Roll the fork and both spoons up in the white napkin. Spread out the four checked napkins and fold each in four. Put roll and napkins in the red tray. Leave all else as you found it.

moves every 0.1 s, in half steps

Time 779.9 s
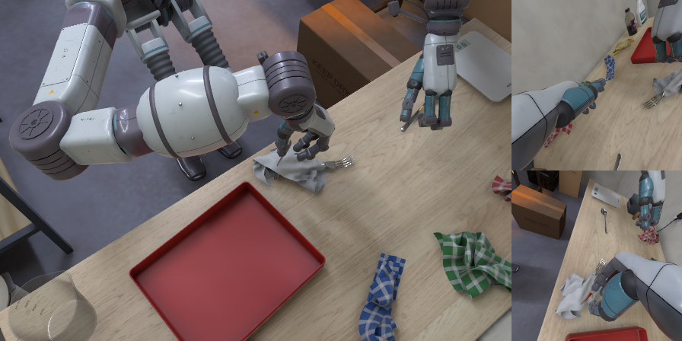C561 R517707379467594491590534527020t521538653i530578655m505578655e404674362 L588701405501600500490500599000t583382598i533399630m507395638e613688534

Ri500494500
Rt500505500i500494500m500494500
Rt500504500i500494500m500494500
Rt500504500i500494500m500494500
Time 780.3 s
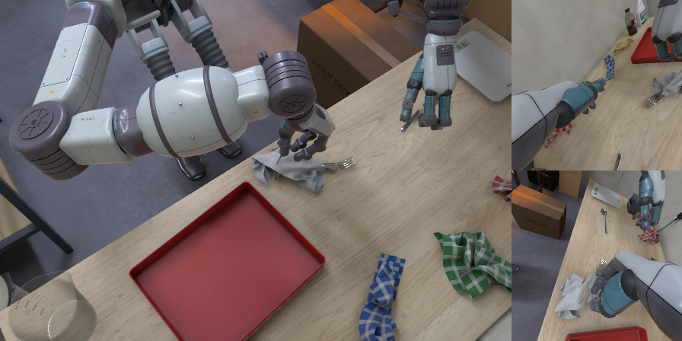C561 R517707379467594491590534527006t521543653i530570655m505570655e404674362 L588701405501600500490500599000t583382598i533399630m507395638e613688534

Rt500504500i500494500m500494500
Rt500505500i500495499m500495499
Rt500503499m501498499
Rt501512496i499492497m501496498
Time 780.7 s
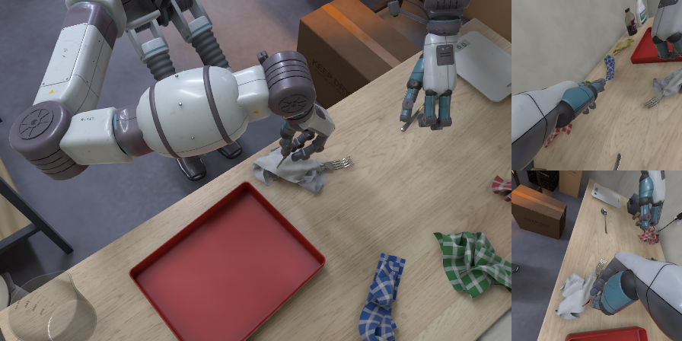C561 R517707379467594491590534527000t521547653i530566655m506565654e404674362 L588701405501600500490500599000t583382598i533399630m507395638e613688534

Rt502520492i499486494m501494497
Rt503523491i499484493m500493497
Ri499483492m500495497
Ri499483493
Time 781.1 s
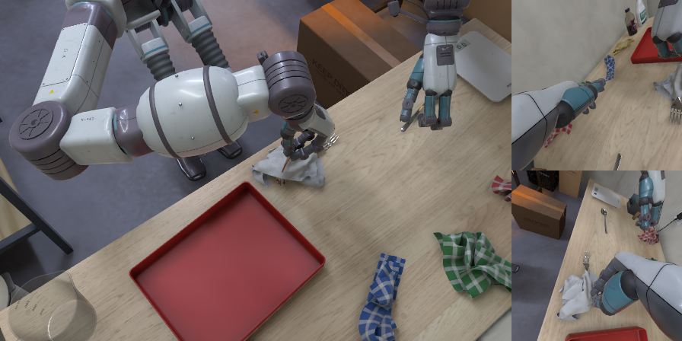C561 R517707379467594491590534527000t519551652i528565654m506561652e404674362 L588701405501600500490500599000t583382598i533399630m507395638e613688534

Rt506521492i500482493
Rm501496498
Rt506522491m501495498
Rt504520491
